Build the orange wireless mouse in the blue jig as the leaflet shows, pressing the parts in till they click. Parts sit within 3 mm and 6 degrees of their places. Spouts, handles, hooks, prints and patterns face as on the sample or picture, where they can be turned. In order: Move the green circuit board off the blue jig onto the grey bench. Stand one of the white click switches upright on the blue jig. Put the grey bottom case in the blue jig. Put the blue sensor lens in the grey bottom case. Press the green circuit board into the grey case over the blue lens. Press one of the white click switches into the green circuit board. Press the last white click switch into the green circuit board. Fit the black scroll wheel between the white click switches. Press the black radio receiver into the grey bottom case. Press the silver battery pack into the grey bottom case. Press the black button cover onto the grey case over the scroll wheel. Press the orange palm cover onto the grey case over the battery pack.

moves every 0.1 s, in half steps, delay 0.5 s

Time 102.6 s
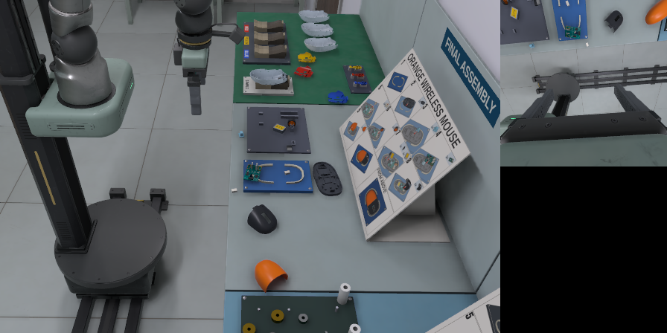C541 R475643474500600500500500400110e409557529

hold
B500495500
B500483500
B500467500
B500454500
B500447500
B500448500
B500456500
B500470500
B500486500
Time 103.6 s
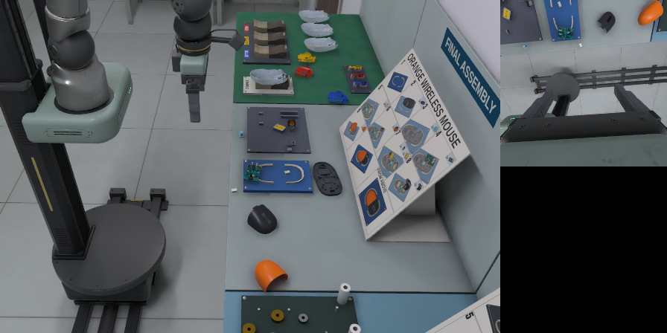C541 R475643465500600500500500400110e409557522

hold
hold
hold
hold
hold
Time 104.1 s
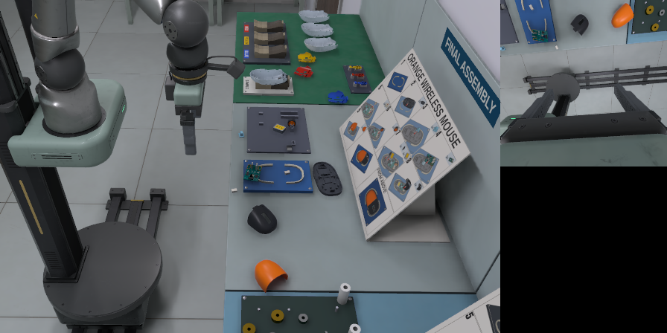C541 R475643441500600500500500400110e409557497

R508514511500490500460
R518530524500478500460
R533554543500462500460
R542574558500448500460
R549584568500440500460
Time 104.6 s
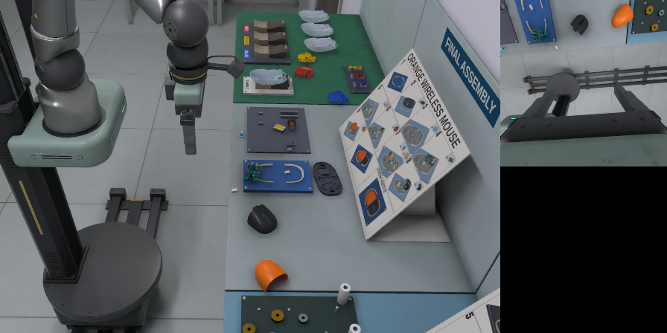C541 R476643442500600500500500400110e409557496

R553586570500436500486
R553588570500436500500
R552588571500438500500
R551588570499438498500
R552588568500436497500
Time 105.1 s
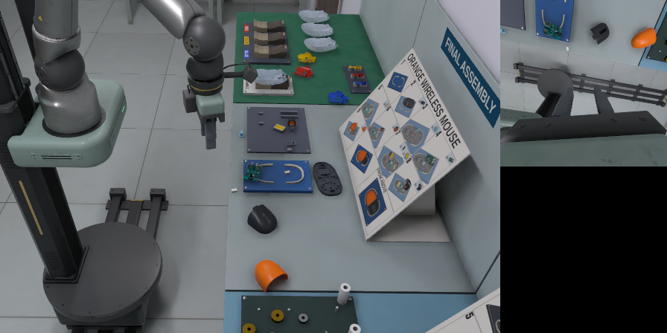C541 R482654450500600500527500404037e413558495

R551584570502438499500
R547578565500444500500
R536560550500456500500
R522538531500472500500
R509518513500488497500
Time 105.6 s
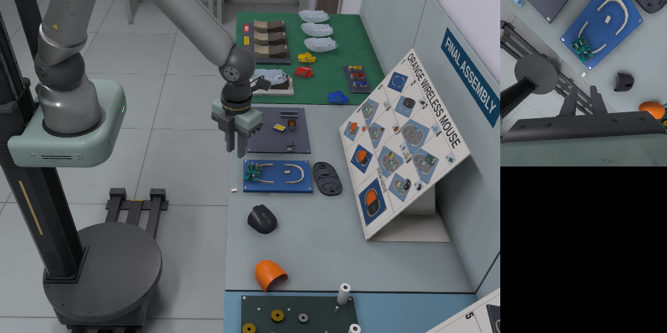C541 R498681472500600500581500442023e428565492

hold
R500500500500500500500
hold
hold
R500504500
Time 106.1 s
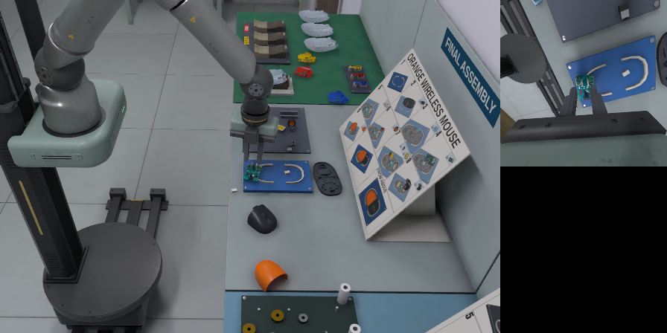C541 R507697485499600500598501478023e443575490

R503512500
R504522502
R503528500
R500522500
R500516500
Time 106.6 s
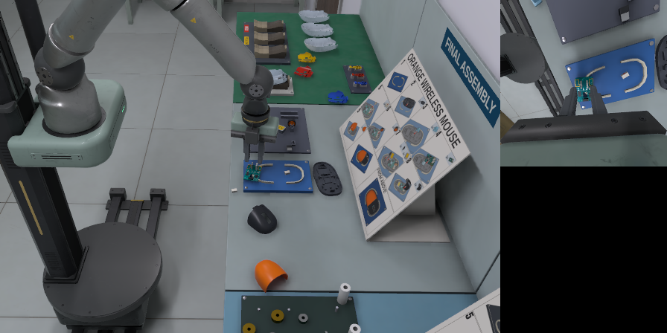C541 R508697485500600500598500480023e443575490

hold
hold
hold
R500500500500500500489
hold
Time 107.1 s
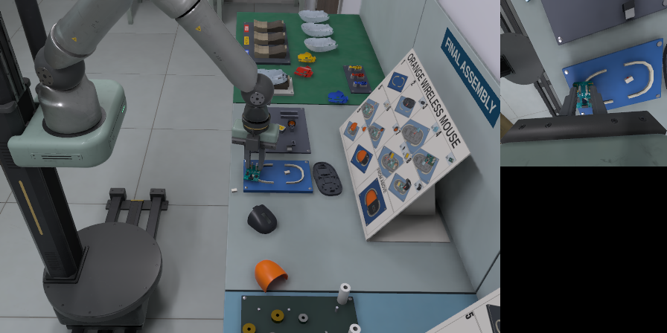C541 R508703486500600500598500479023e446578489

hold
hold
R500498500
R502488496500504500500
R507478490500514500500
R520480473500540500500
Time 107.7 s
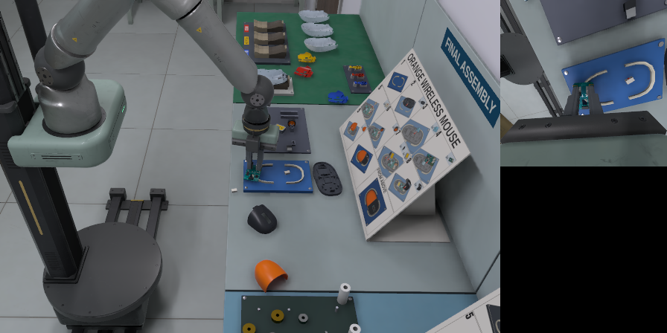C541 R508704486500600500598500479015e447578489

R534488458500566500500
R544496445500584500500
R550498439500592500500
R550502436500596500500
R551504438500598500500
R550516439500596500500
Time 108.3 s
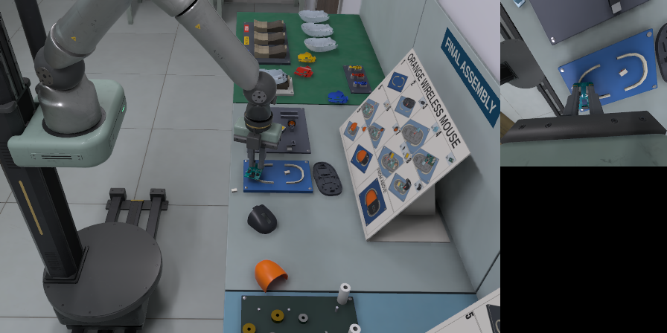C541 R509701484500600500596500471015e446578489

R547528442500588500500
R534532455499568498500
R522528472499544498500
R509516489500520500500
R502504496500506500500
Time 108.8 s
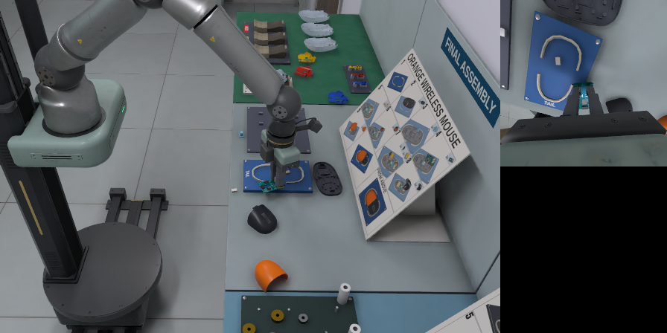C541 R524700466500600500534500406015e455587490

hold
hold
hold
hold
R501500502
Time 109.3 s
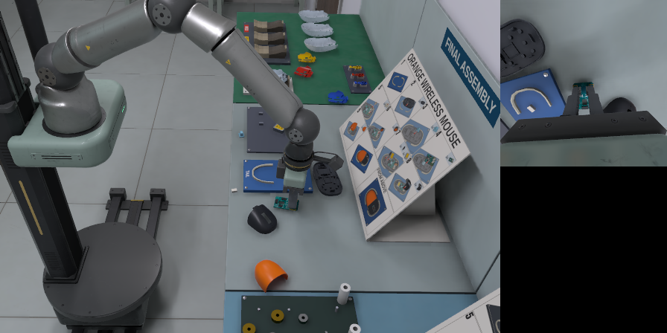C541 R532707456500600500480500402015e464598488

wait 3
R500504500
R500508500
hold
R500504500
hold
hold
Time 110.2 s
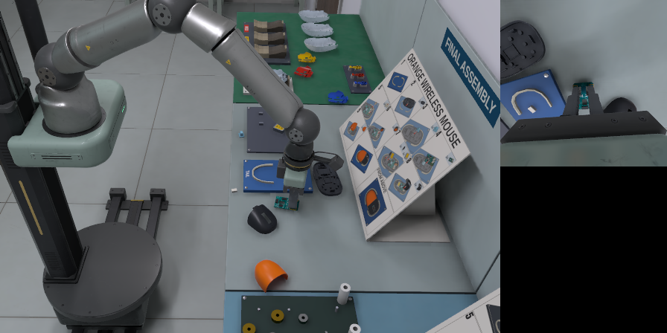C541 R532707456500600500480500402015e464598488

R500502500500500500508
hold
hold
hold
R500496500
R500486500
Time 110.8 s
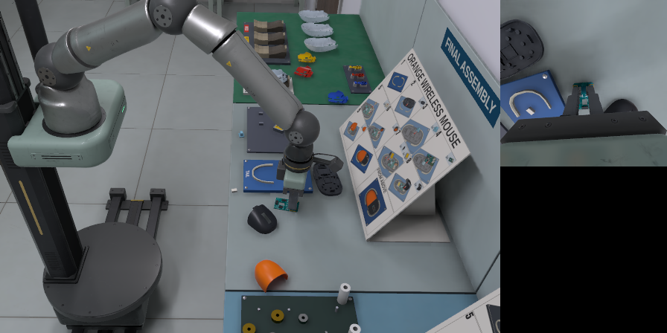C541 R532708456500600500480500402015e464598488

R498474501500502500500
R499468508499508498500
R499468518499518496500
R498480538496540491500
R497492557493562487500
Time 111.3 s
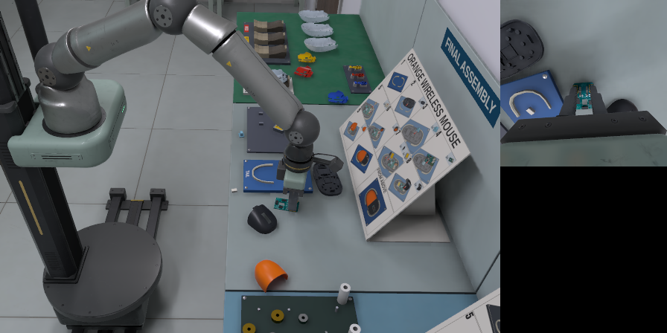C541 R532708456500600500480500402023e464598488

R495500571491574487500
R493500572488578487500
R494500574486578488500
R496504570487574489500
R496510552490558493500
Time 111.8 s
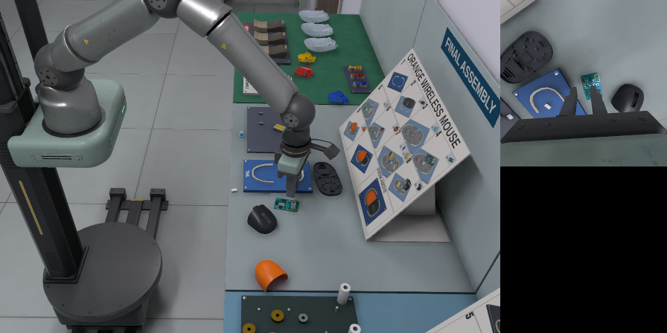C541 R531701463505600497458500409023e461592493

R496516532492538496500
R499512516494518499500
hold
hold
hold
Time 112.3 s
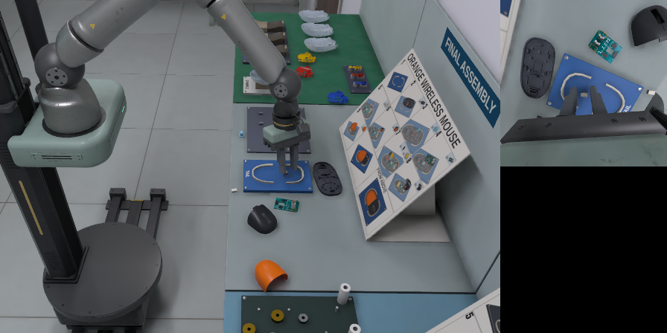C541 R530701482509598481409500458023e460587520

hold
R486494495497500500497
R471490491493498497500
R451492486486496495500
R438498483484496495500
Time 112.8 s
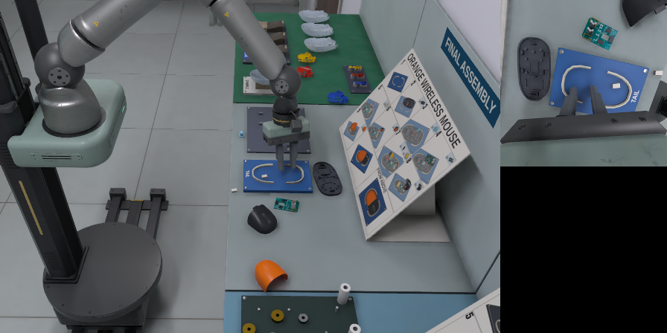C541 R529703485507597477405500469023e461590529

R447504484486498495500
R465508489490498497500
R483506493
hold
hold
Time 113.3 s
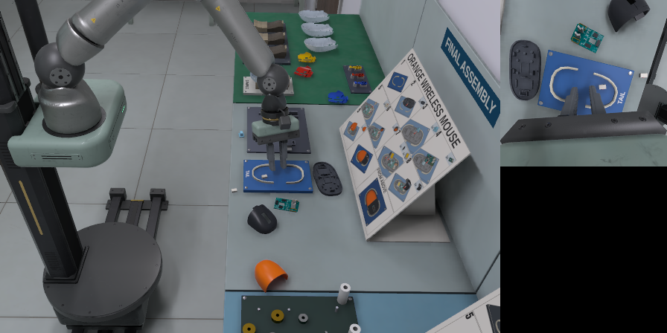C541 R521702482510595470405500468020e457586532

hold
R500506500
R500512500
R500514500
R500512500500502500500
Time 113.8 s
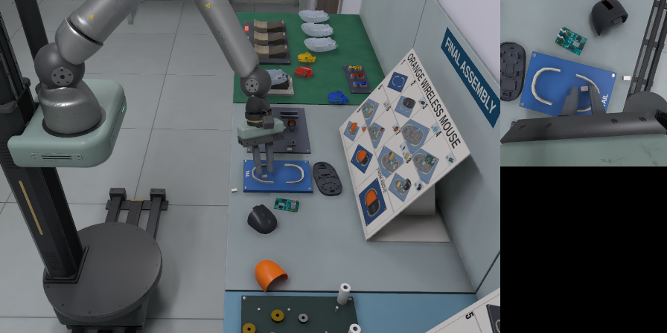C541 R515703480513593465406500466020e454584536

hold
R500502500
hold
hold
R500500503500500500490
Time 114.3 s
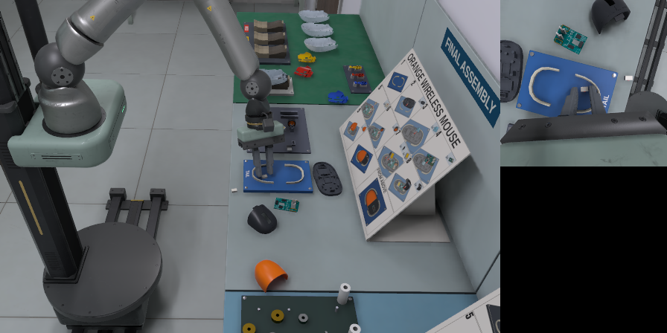C541 R515705480512593465406500467020e455585536

hold
R500500500
hold
R502492499
R504480502504502502500
R510472507516508505500
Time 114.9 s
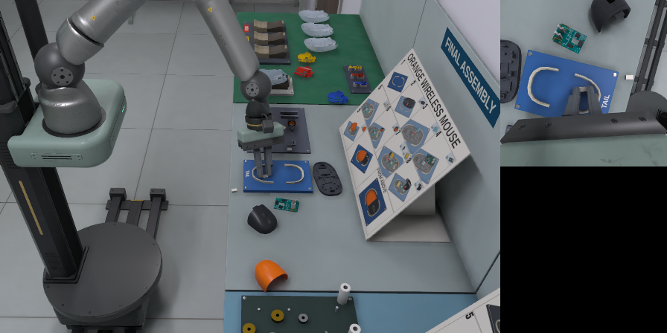C541 R515706480512593465406500467012e456586536

R522472514533516508500
R533478518548522512500
R541490522558528512500
R543498525561530510500
R543500525564530506500
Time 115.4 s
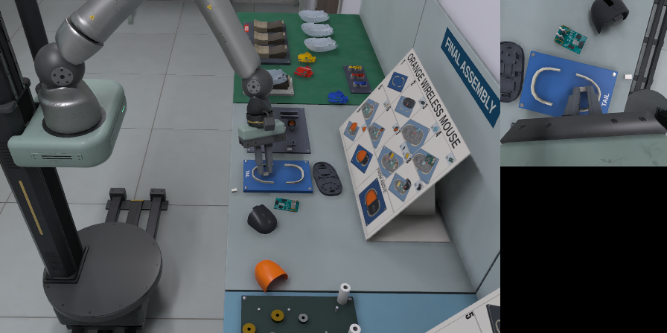C541 R515703481511594467405500469012e455585535

R543502525566530502500
R545502524568530498500
R543504525565528495500
R540510525563528491500
R535518521553526491500
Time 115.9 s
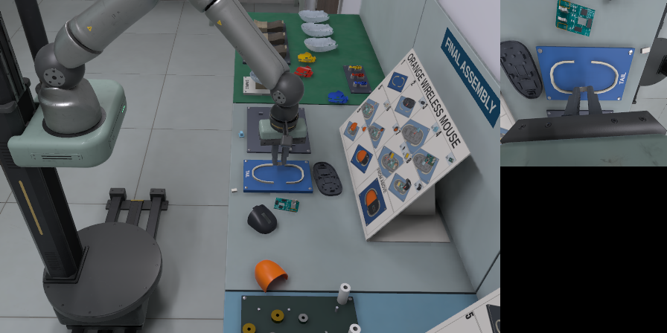C541 R525699487499599514400500492012e459586513

R525522514539520492500
R516520508523512494500
hold
hold
hold
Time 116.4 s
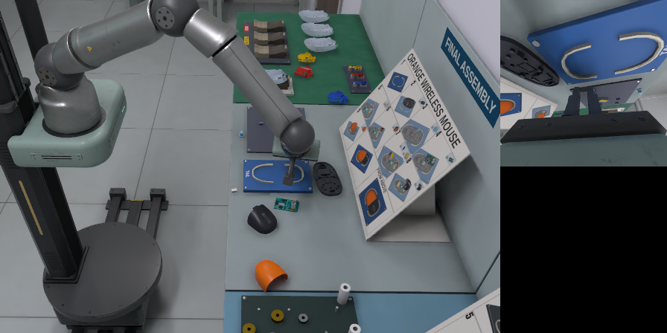C541 R536700493512575565402500519012e465600488

hold
hold
R500506500
R500510500
R500508500
hold
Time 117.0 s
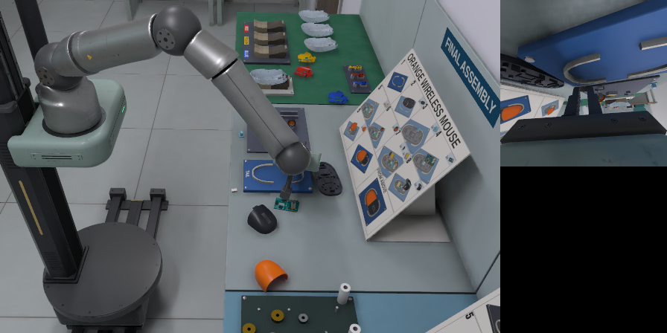C541 R539703495520564574403500526012e466607481

hold
R500502500500500500508
hold
hold
hold
R500494500
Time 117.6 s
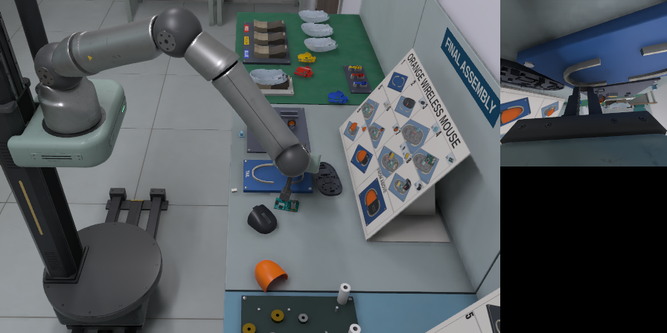C541 R539705495520564574403500526012e466607481

R500482500
R505474496492496503500
R513478491481490504500
R524488485467484506500
R532496476451478508500
R539502472443474507500
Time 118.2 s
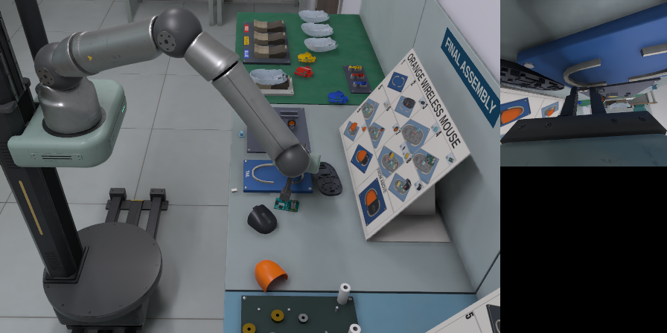C541 R539704495520564574403500526020e466607481

R540508471440472506500
R539516469440472502500
R539524472440472499500
R534524475449476498500
R524522482465484496500
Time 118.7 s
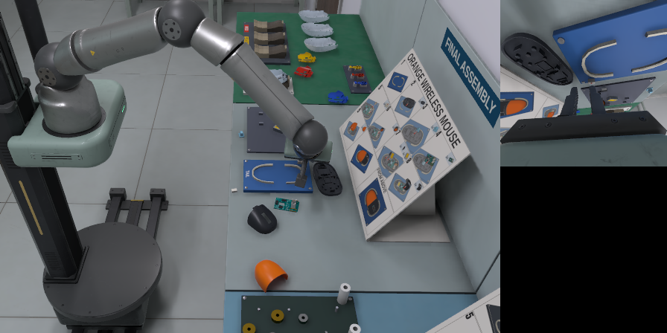C541 R543700492511578562401500517020e468606489

R512512489480490497500
R505504496492496499500
hold
hold
hold
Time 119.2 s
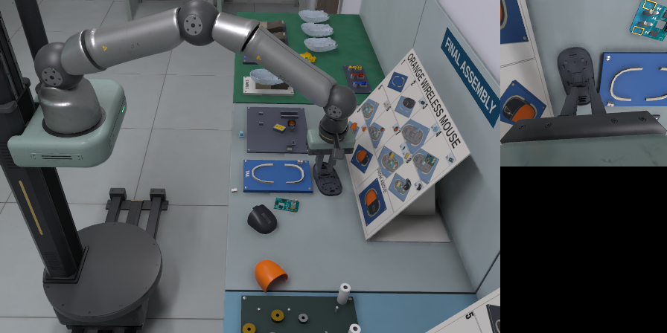C541 R554704483499600509401500489020e475614506

R500500500500500500529
R499502498
hold
hold
R500502500
R500508500
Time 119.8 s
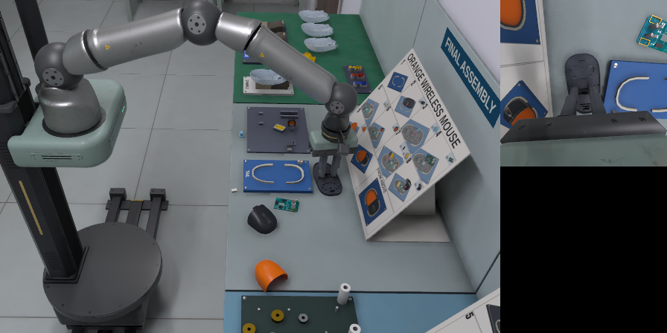C541 R556706482500600500401500485020e476615509

R500510500
hold
hold
hold
R500500500500500500490
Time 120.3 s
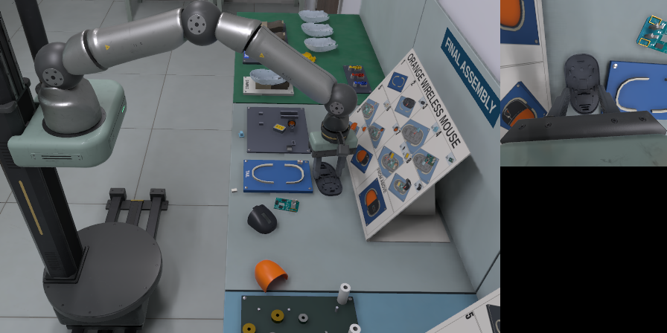C541 R556706482500600500401500485049e476615509

hold
hold
hold
R497492500500498500500
R494480499500494500500
R481466501500476500500e487464509
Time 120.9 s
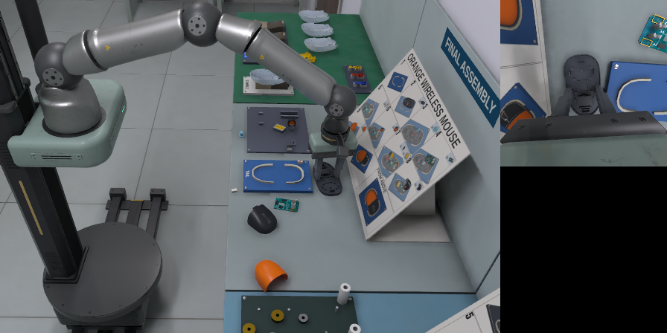C541 R556707482500600500401500485042e476616509

R462458503500452500500
R445462503500432500500
R436480500500420500500
R431496501498414501500
R430502502498410501500
R430506502501412502500
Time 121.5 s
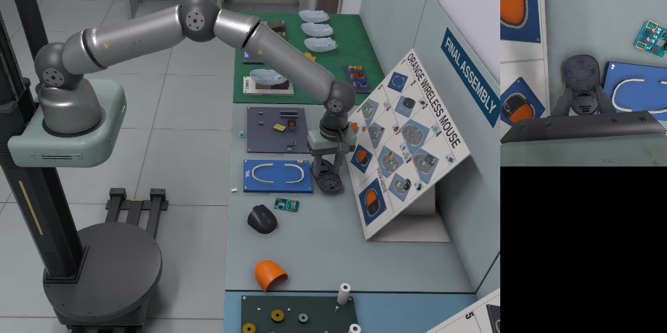C541 R554703482500600500403500476042e475612510

R432516502501414502500
R442518502500428500500
R460516502500450500500
R478510501500472500500
R493504500500488503500
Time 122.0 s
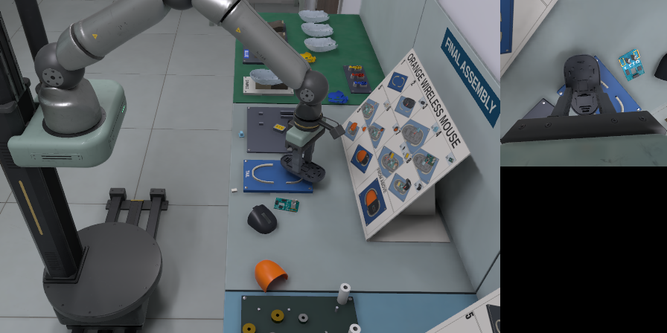C541 R537699482500600500445500416042e464592508

hold
hold
hold
R499502498
R499504498
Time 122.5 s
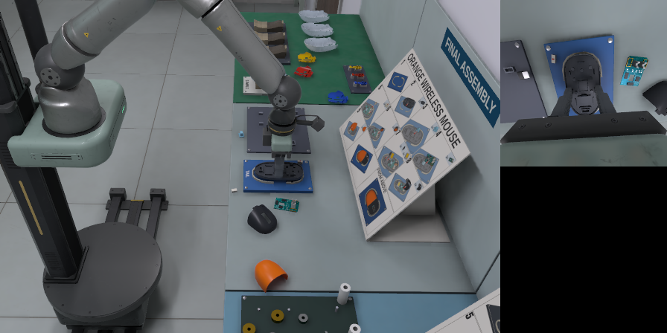C541 R524703483500600500499500400042e458585503

R499506498
R500508500
R500508500
R500506500
R500504500
hold
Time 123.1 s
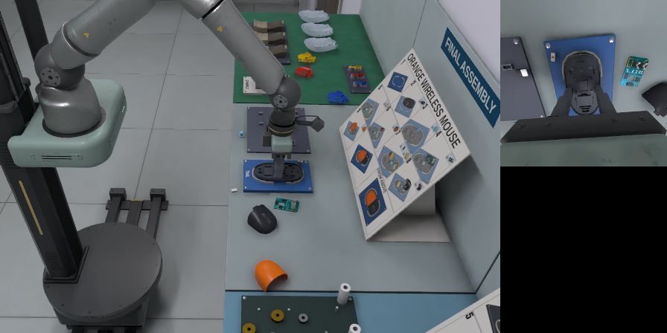C541 R523703482499600500501500400042e458585503

hold
R500502500502500499505
R500500500
hold
hold
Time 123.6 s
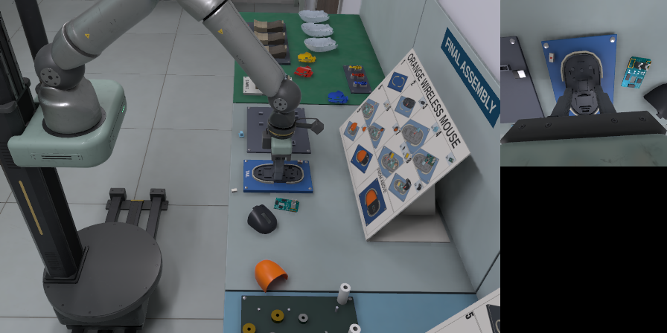C541 R523705482499600500501500400042e459586503

R500498500
R500488500
R496476505500506500500
R488476524500522500500
R475484548500542500500
R461496575498566501500
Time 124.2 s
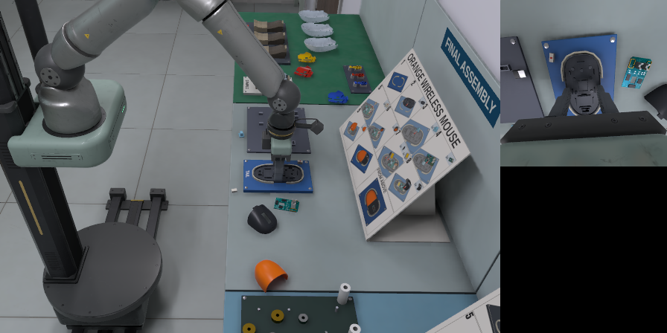C541 R523705482500600501500501400047e458586502

R449506596498584501500
R444512607500592500500
R443514606500596500500
R444514603500594500500
R447514598500588500500
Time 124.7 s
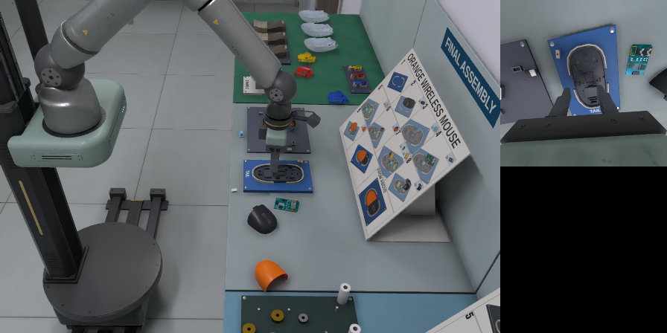C541 R521700486500600501489501401047e455582507

R461512573500566500500
R475508548500542500500
R488504521501522502500
hold
hold
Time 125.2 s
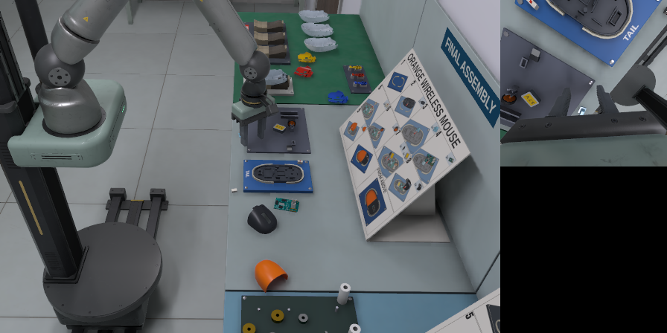C541 R505703516500600500415500448047e448576530

R500500500
R500500500500500500469
R500504500
R501510502
R501514502
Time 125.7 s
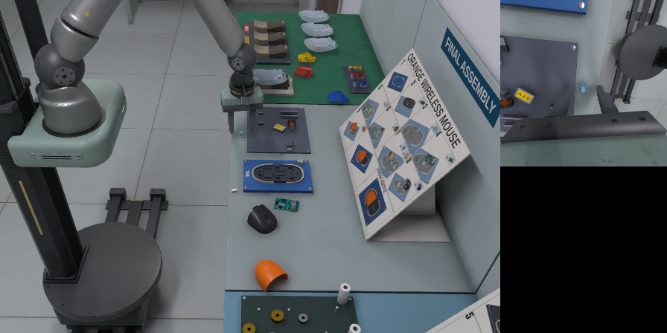C541 R499705527500600500402500482047e444576539

R500512500
hold
R500502500
hold
hold
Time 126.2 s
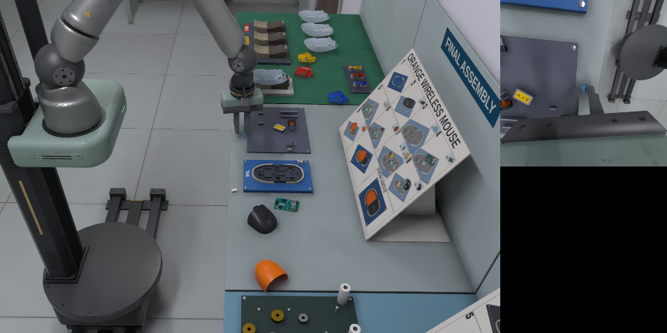C541 R499706527500600500402500482016e445576539

R500500500500500500492
hold
hold
hold
R499498498
R500486497500498500500
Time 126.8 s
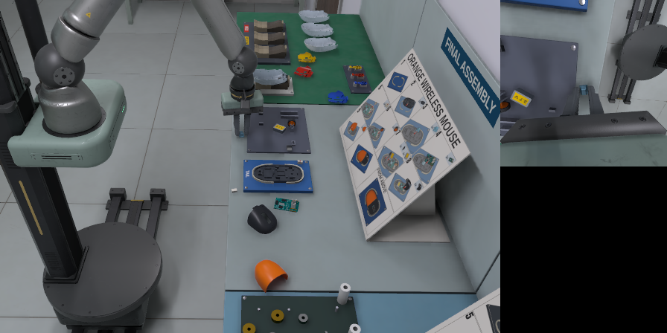C541 R499708527500600500402500482016e446577539

R506472491500492500500
R517460473500474500500
R530456449500454500500
R542470428500436500500
R551488414500424500500
R553498407500418500500
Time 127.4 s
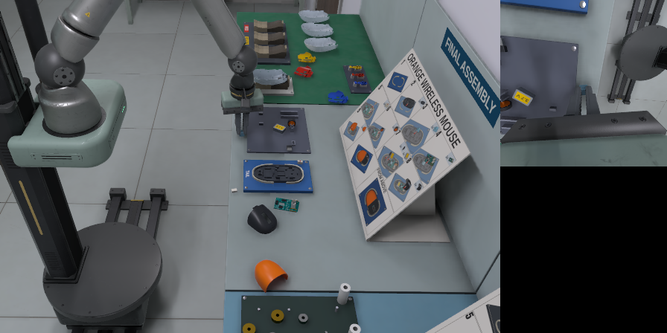C541 R499705527500600500402500480008e445576539

R553500407500418500500e536524434
R553500410500418500500
R551502411500418500500
R544508421499430498500
R536514437499444498500
